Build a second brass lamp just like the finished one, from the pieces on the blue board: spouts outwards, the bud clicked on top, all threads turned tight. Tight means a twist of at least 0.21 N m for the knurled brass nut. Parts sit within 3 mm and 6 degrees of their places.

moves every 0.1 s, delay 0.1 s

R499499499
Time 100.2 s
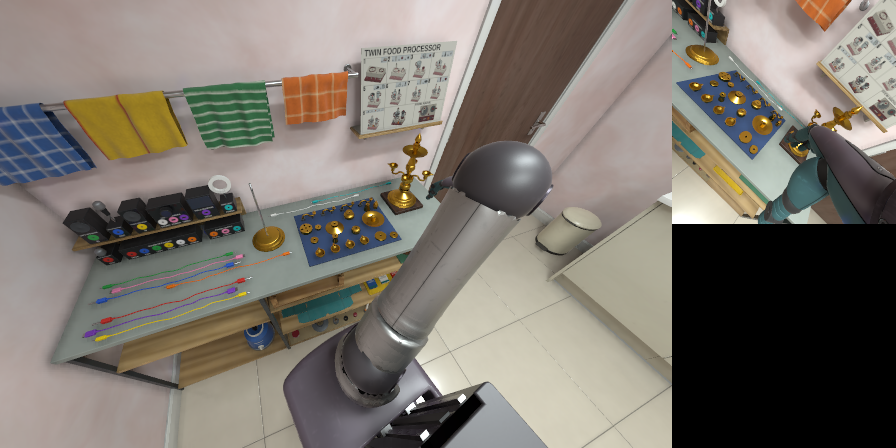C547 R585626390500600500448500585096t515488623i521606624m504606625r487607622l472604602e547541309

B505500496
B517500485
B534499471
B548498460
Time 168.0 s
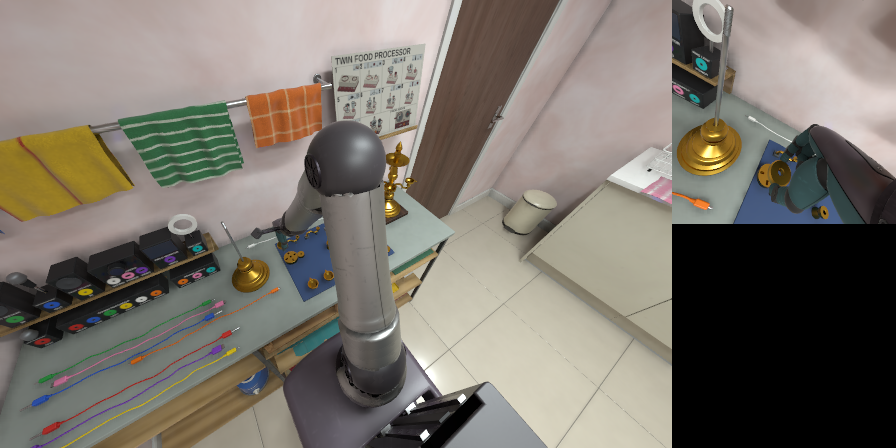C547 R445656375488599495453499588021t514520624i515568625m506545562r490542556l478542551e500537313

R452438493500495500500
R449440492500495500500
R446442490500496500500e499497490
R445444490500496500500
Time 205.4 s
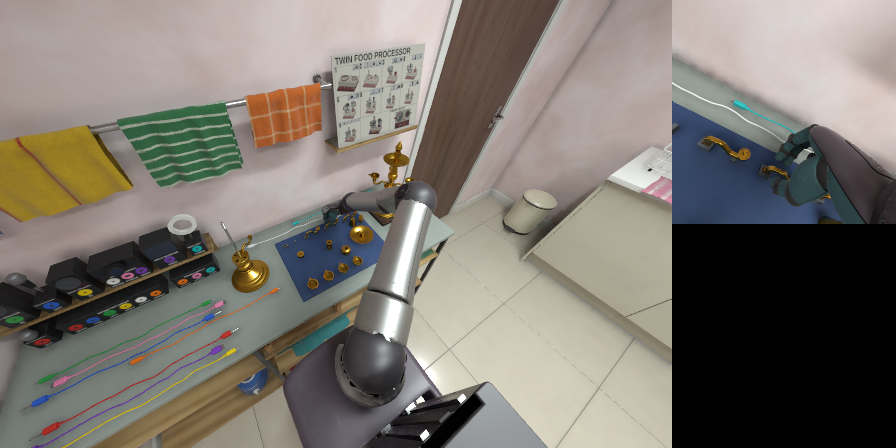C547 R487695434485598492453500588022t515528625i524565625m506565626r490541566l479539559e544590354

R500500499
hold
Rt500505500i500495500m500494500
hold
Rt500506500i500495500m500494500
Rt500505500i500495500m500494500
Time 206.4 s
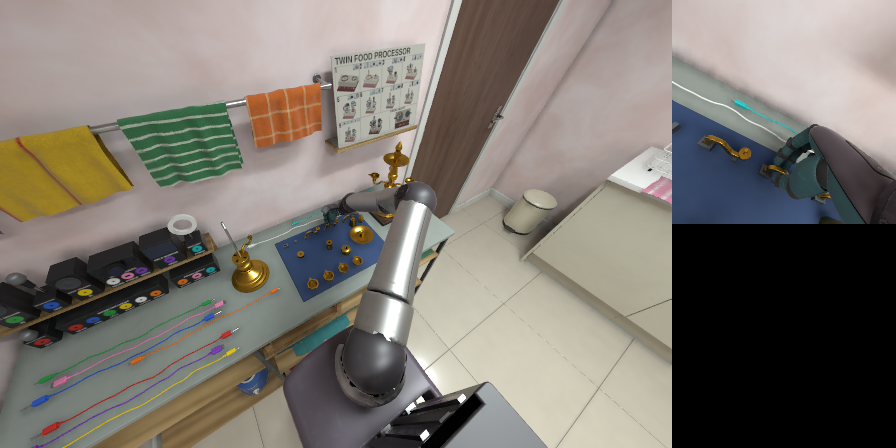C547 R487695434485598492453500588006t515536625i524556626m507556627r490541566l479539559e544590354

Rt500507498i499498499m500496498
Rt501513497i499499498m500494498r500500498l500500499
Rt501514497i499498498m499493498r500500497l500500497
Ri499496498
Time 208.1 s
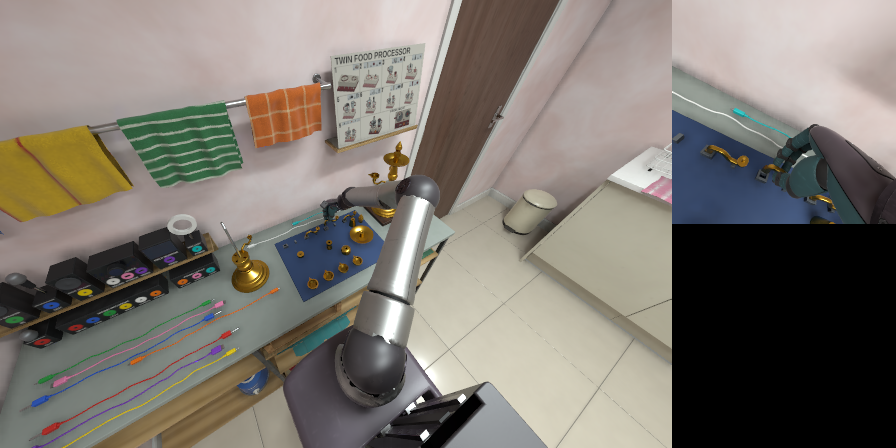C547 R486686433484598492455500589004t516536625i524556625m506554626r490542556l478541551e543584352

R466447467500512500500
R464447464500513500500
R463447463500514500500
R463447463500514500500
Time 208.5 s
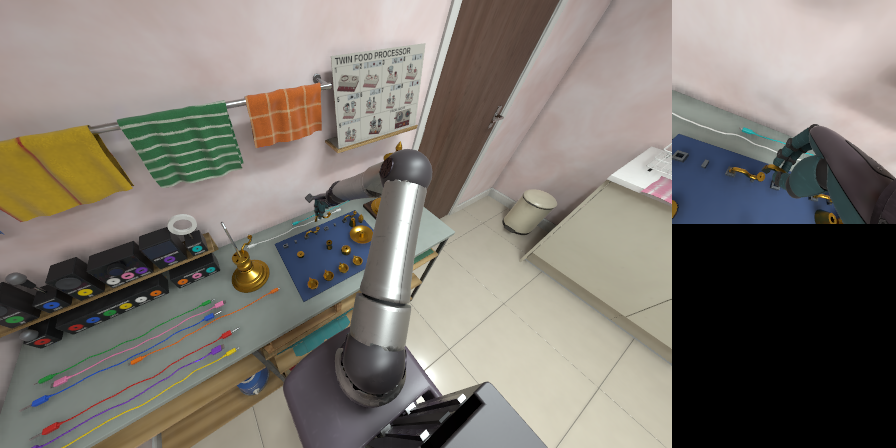C547 R474668422483598494467500595004t516536625i524556625m507554626r490542556l478542551e526559342

R462447462500514500500
R462448462500514500500
R461450461500514500500
R459455459500514499500e441469439
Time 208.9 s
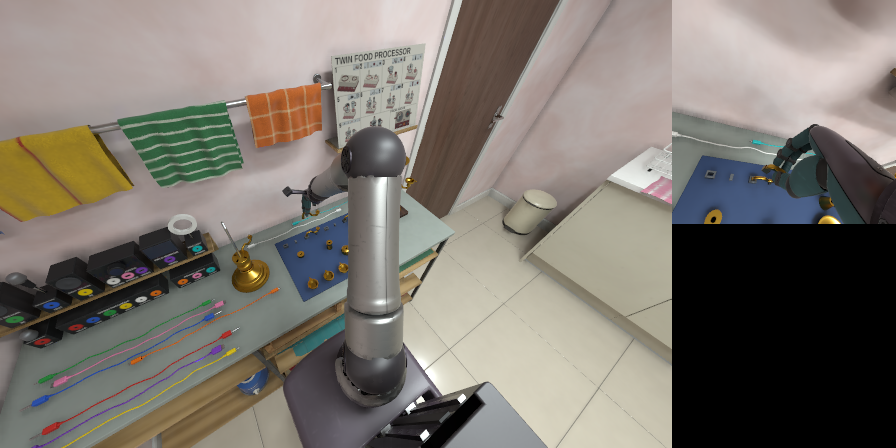C547 R463653411483598497482500598004t516536625i524556625m507554626r490542556l478542551e506543326

R457461457500515500500e446477440
R454472455500515500500e450484444
R452482453500516500500e451491447
R450494452500516500500
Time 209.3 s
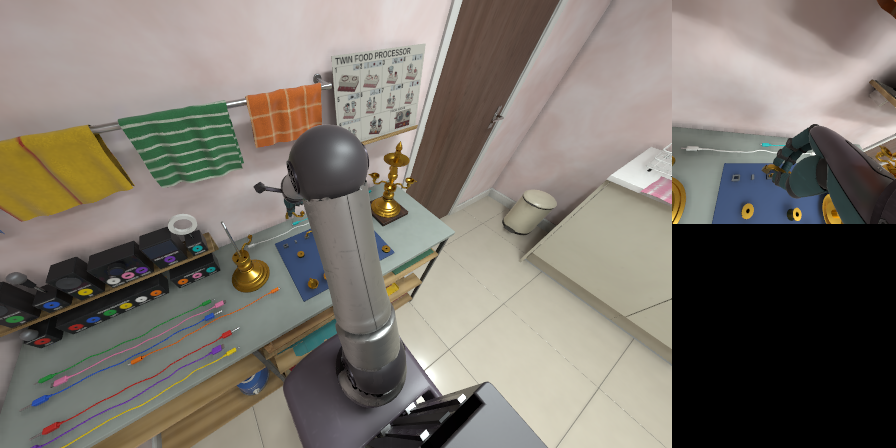C547 R451644400483598499495500600004t516536625i524556625m507554626r490542556l478542551e494538312

R449504451500515500500t499511496r499501500
R448512451501515500500
R448517450501514500500
R449520450501514500500
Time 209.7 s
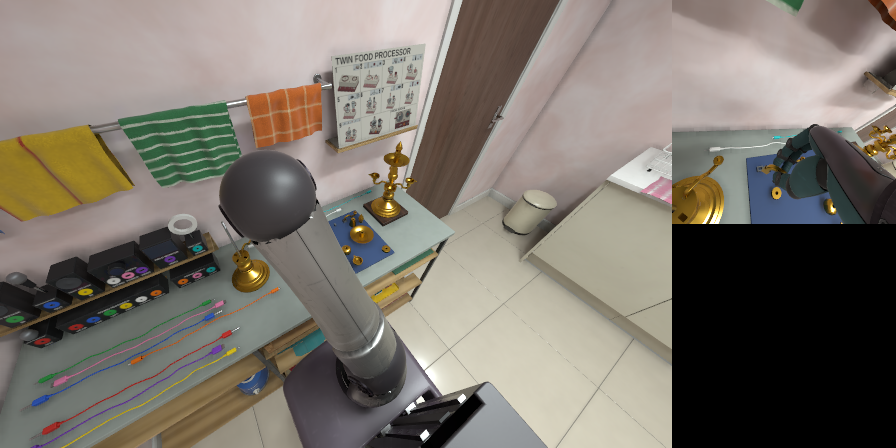C547 R434646383483599502513500599004t515536625i524555625m507555626r490543556l478542551e475539294

R451521451500514500500
R458522458500512500500
R466523466500510500500
R478523477
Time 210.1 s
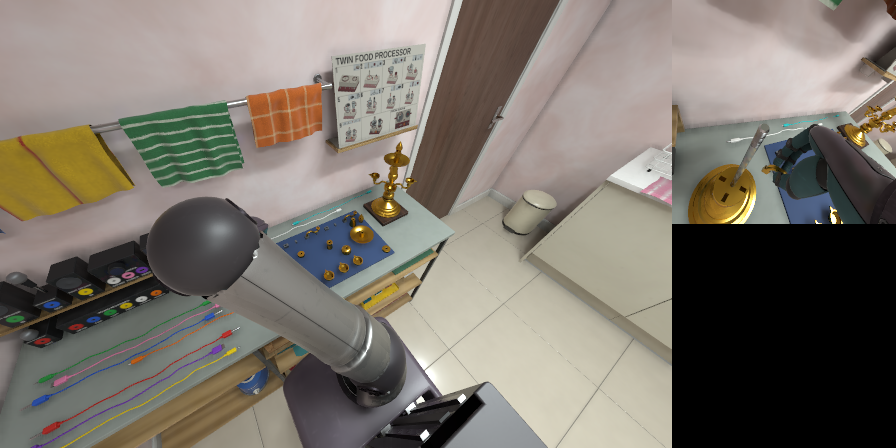C547 R421652371484599504525500597004t515536625i524555625m507555626r489543556l478542551e465544286

R487523486
R495517493
R499511497
R501504499
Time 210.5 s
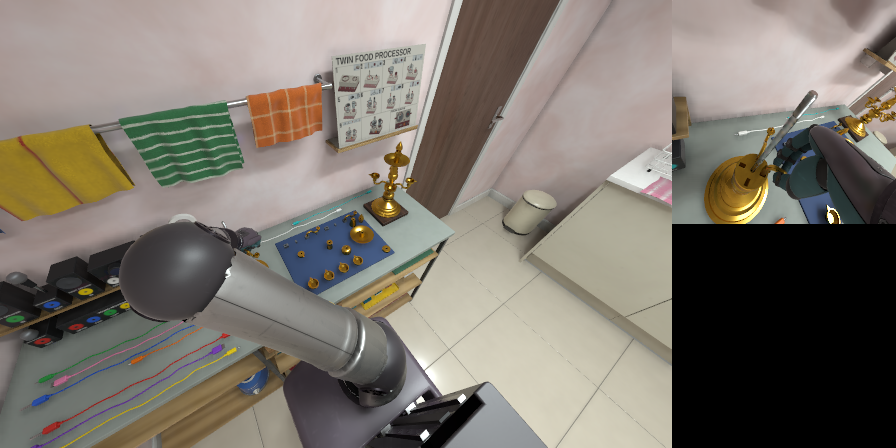C547 R417659367484599505529500596004t515536625i524555625m507555626r489543556l478542551e458549282

hold
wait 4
R503499500
hold
hold
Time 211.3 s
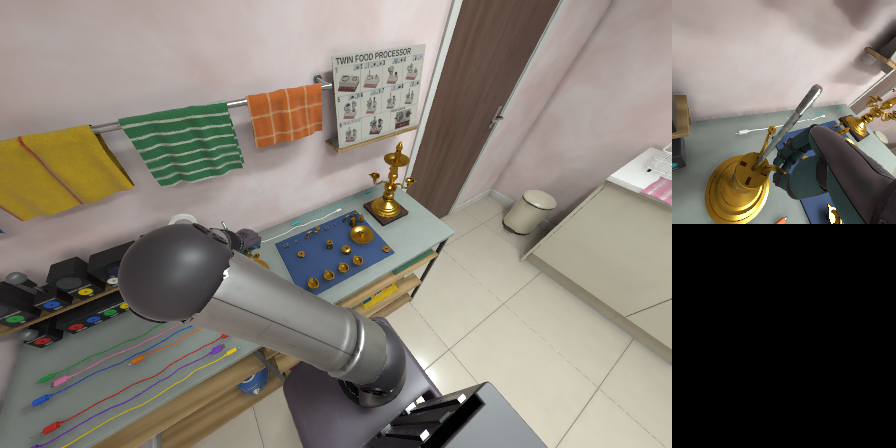C547 R417659367484599505529500596004t515536625i524555625m507555626r489543556l478542551e457550282

Rt501511497m499493497
hold
hold
R501500500500499499500
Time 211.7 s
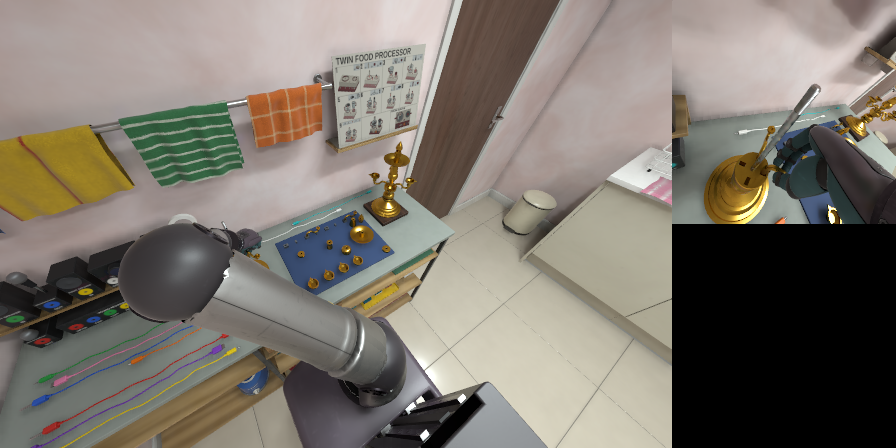C547 R417659367484599505529500596004t515536625i524555625m506554626r489543556l478542551e457550282

R500500501499497498500
R500500501499495497500
R500500501499494497500
R500500500499494497500
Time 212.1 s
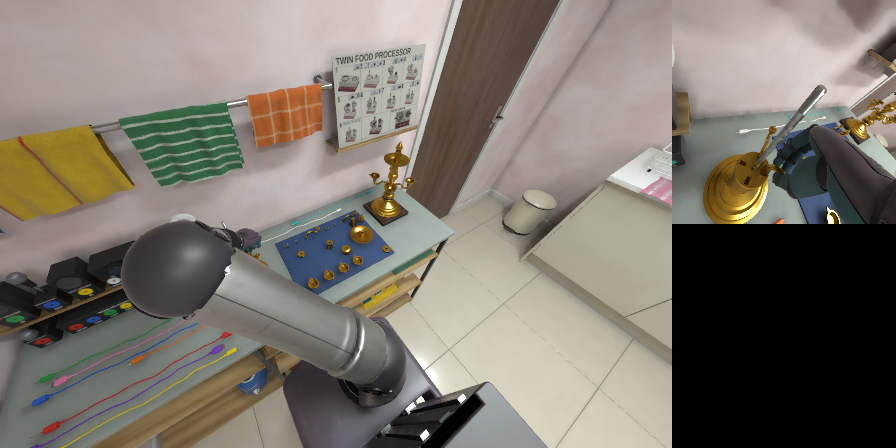C547 R417660367486599504526500597004t515536625i524555625m506554626r489543556l478542551e457550283

R500501500499494497500
R501503500499496498500
R501505500
R501506500
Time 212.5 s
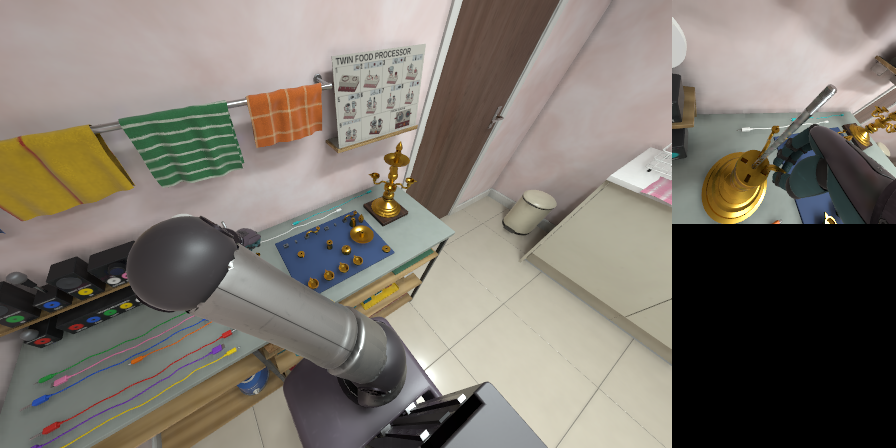C547 R417660367489599502521500598004t515536625i524555625m506554626r489543556l478542551e457550284

R501506500
R501505500
hold
hold
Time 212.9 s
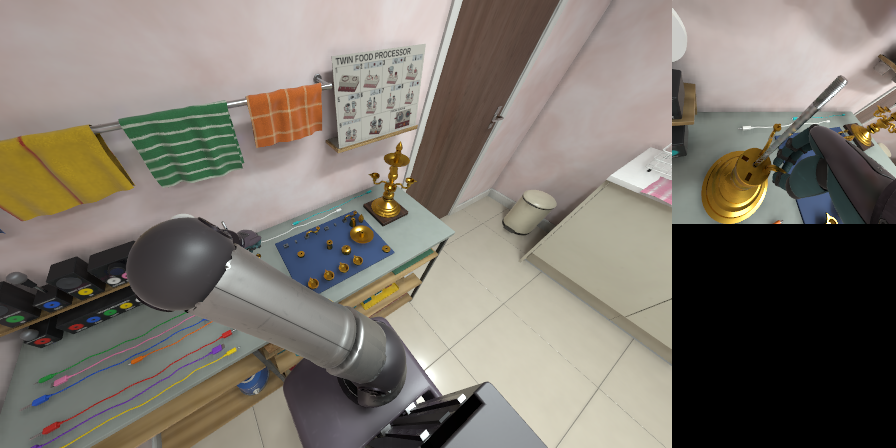C547 R417662367489599502520500598004t515536625i524555625m506554626r489543556l478542551e456551285

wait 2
R502503500500499500500
R502506500500498500500
R502507501500494500500
R502504503500489500500
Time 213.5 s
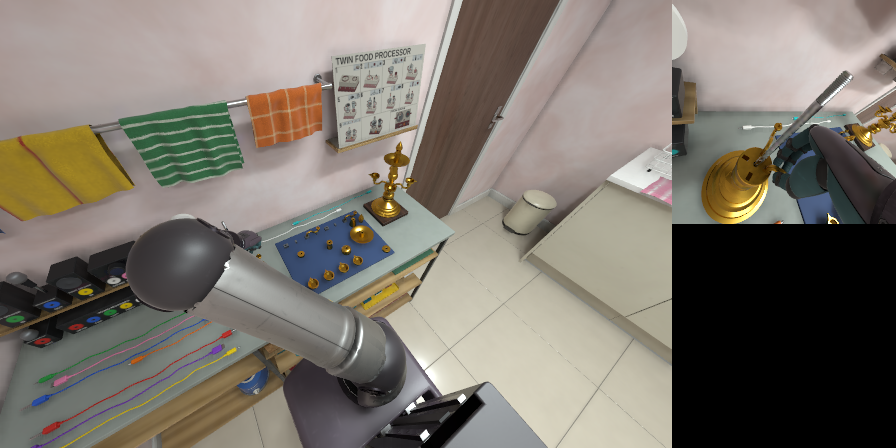C547 R417663367489599502520500598004t515536625i524555625m506554626r489543556l478542551e456551285

R501501505500483500500
R501499507500479500500
R501499508500476501500
R500500508500475501500
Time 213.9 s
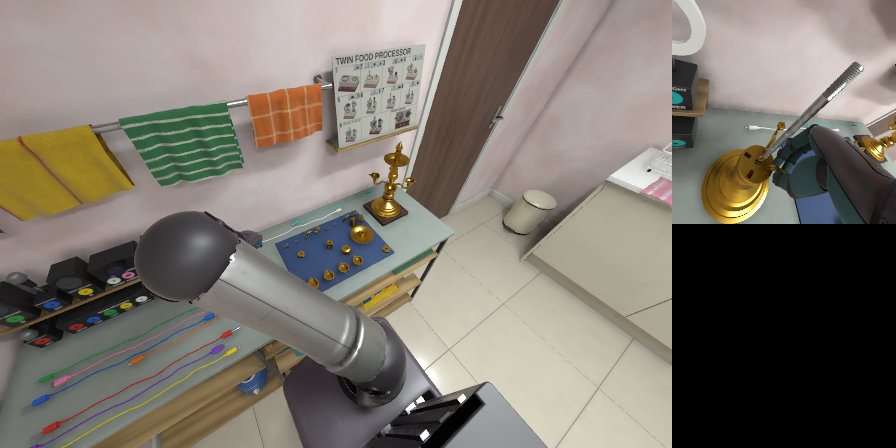C547 R417665369489599500505501600004t515536625i524555625m506554626r489543556l478542551e457550288

R500500508500474501500
R499499508500474500500t500511497i499496499
R498499507500474500500
R497499507500474500500
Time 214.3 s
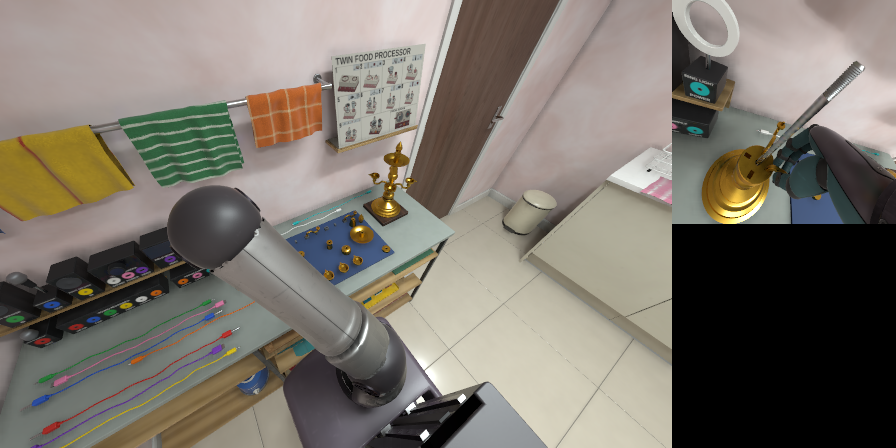C547 R416665371489599497478501598004t515536625i524555625m506554626r489543556l478542551e463548297

R497500507500474501500
R496500507500474501500
R496500506500474501500
R495500506500474501500
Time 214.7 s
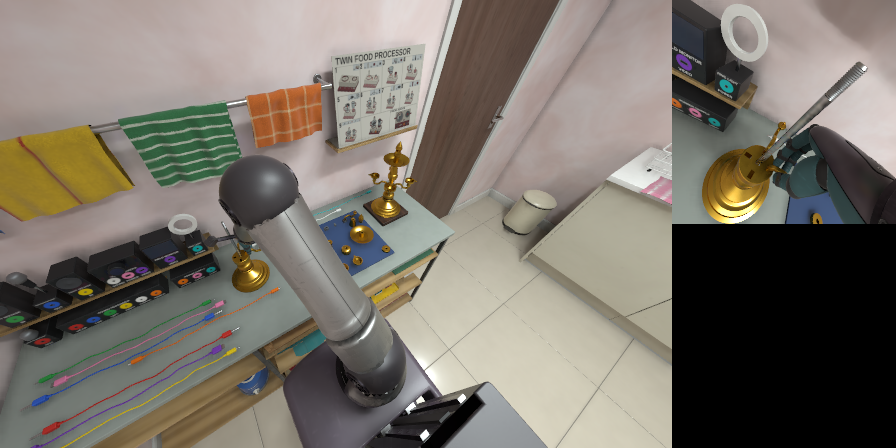C547 R415665373491599494453501588004t515536625i524555625m506554625r489543556l478542551e473546311

R495500505500474501500
R494499505500474501500
R493499505500474501500
R493498505500474501500e564544561
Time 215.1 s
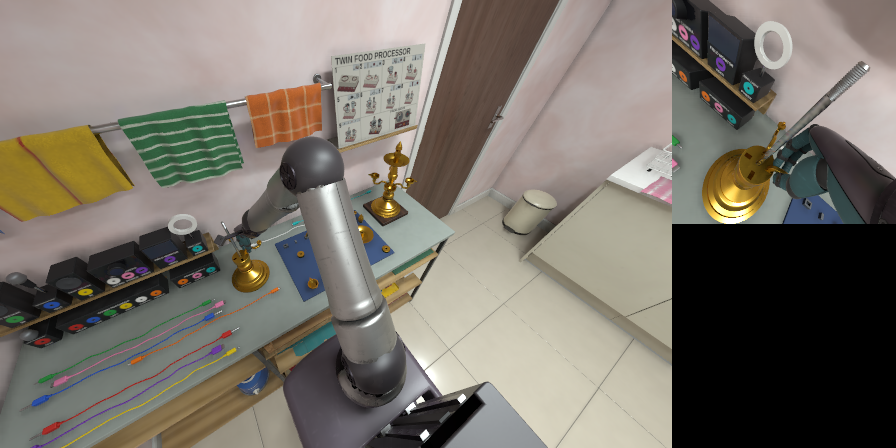C547 R413665374493599492430501572004t514535625i524554625m506553625r489543556l478542551e490549329

R493499504499474501500
R493498503499474501500
R492498503499474501500
R492498502500474501500
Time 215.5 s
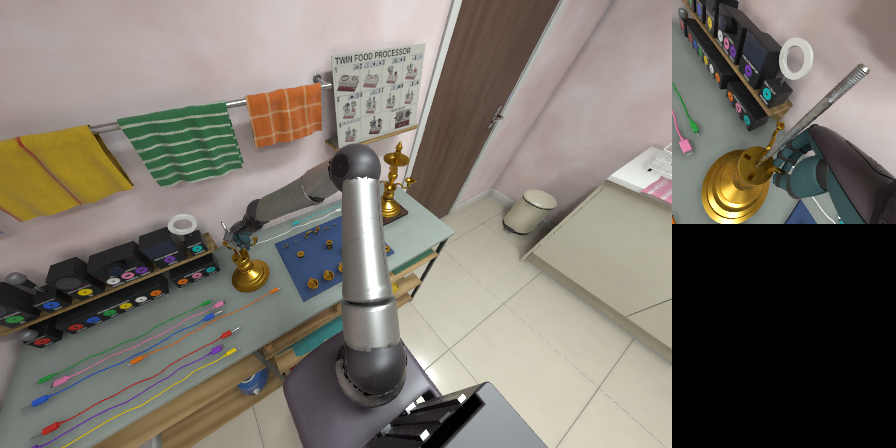C547 R411665376496599490413501550004t514535625i524554625m506554625r489543556l478542551e507563346

R493499501500476501500
R494499501500478501500
hold
R498499499499493501500
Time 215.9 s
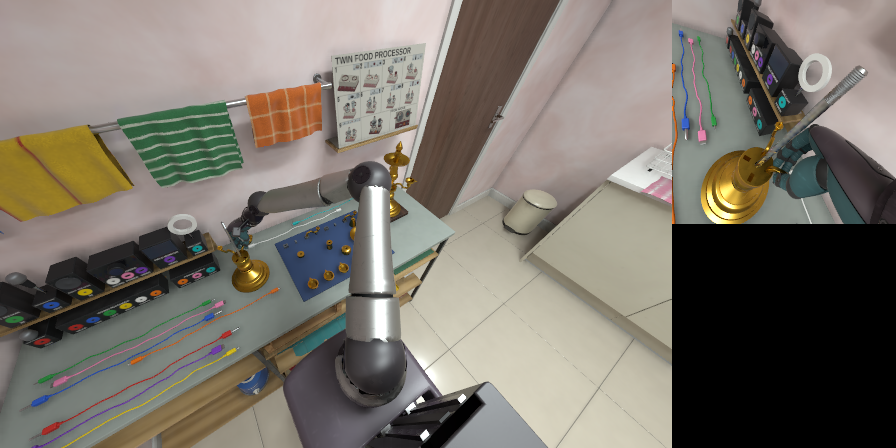C547 R409665376498599489403501526004t514535625i524555625m506554626r489543556l478542551e516578356

hold
hold
hold
Rt501509497i499498499m500495497
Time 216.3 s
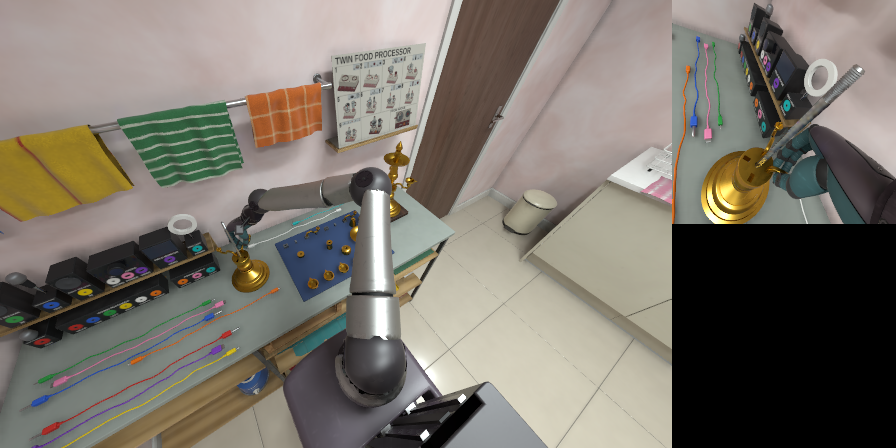C547 R408664377498599488402500520004t514535625i524555625m506554626r489543556l478542551e517582357

Rt500503499i500499500m500498499
R501500499t500499500i500501500m500501500
Rt500497500i500503500m500503500
Rt500495500i500505500m500505500
Rt501490499i500511500m500512500r500499502l500499501
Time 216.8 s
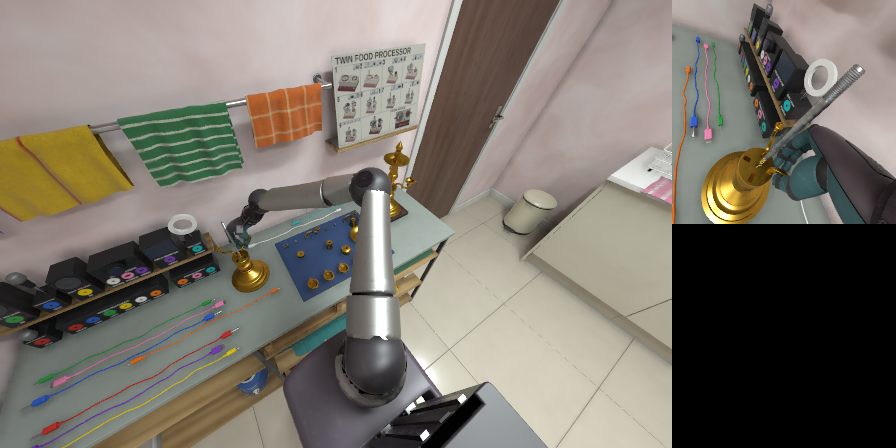C547 R408665376498599488402500520008t514533625i524556625m506556626r489543556l478542551e517582357

Rt501493499i500509500m500510500r500498506l501498505
Rt501497499r500499504l500499504
Rl500499503
Rt500501500r500500502l500500502
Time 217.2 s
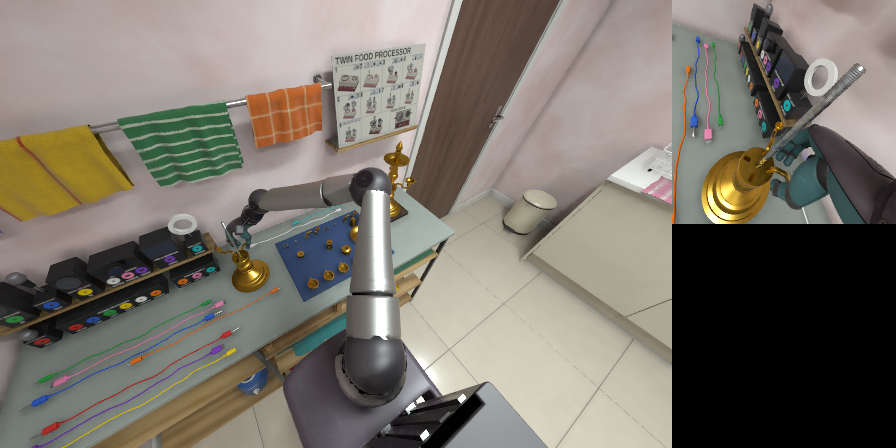C547 R408665377498599488402500520025t515526624i524566625m506567626r490541561l478540556e517582357

Rt500501500
Rl501500502
Rr500500502
Rl500500502
Rr500500502l500500502
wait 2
R501488499r500499501
R504479500500502500500
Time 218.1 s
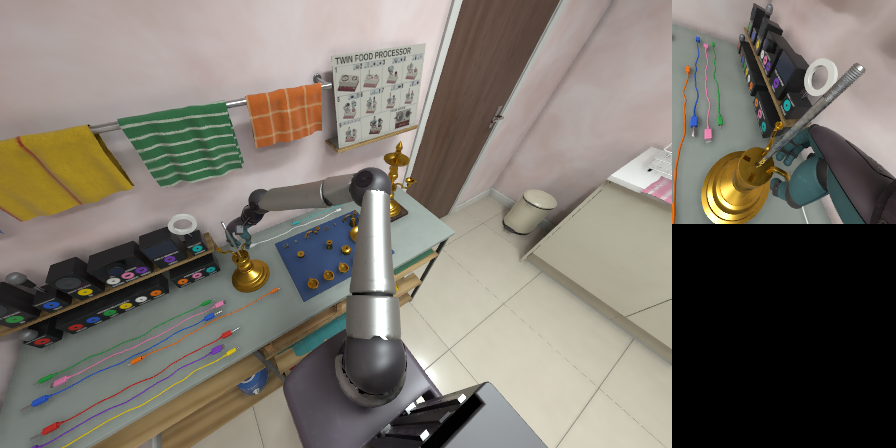C547 R408665377498599488402500520025t515527624i524566625m506567626r490541565l478539559e517582357

R519478504500507500500e516481491
R537485509500513500500e527476486
R552498517499519500500e534475483
R559509523499523500500e533476482
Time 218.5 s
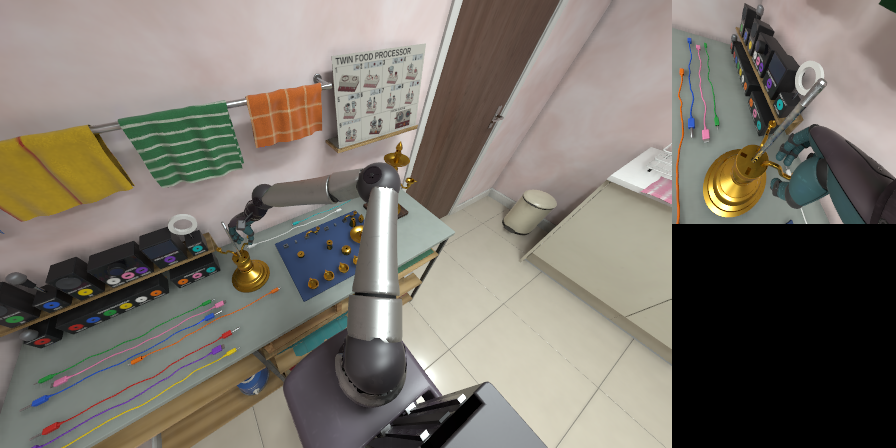C547 R414659378497599489404500528025t515527624i524566625m506567626r490540566l478540559e521577355

R559517530498525501500e527481485
R557522535498525501500e520486488
R555526541499525501500e513490491
R553528544499526501500e507494495
